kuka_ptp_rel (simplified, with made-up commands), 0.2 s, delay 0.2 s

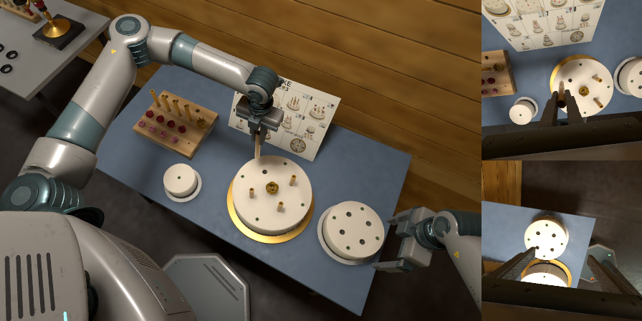R joints 108 54 -123 100 -75 67 -66, 592 -346 296, -4 13 -99, -97 -26 0, 128. L joints 95 32 -100 104 93 -83 88, 593 132 320, 0 1 -100, 29 -96 -1, 17. Torso joints 779. Base. Camera 231 -172 1116, 30 33 -90, 69 -72 -3

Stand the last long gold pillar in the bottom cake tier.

R: PTP_REL {A1 0.03, A2 0.04, A3 -0.01, A4 0.09, A5 -0.04, A6 -0.01, A7 0.06}
L: PTP_REL {A1 -1.21, A2 -0.29, A3 -0.34, A4 -0.20, A5 -1.22, A6 0.68, A7 0.30}
L: GRIP(10.0)
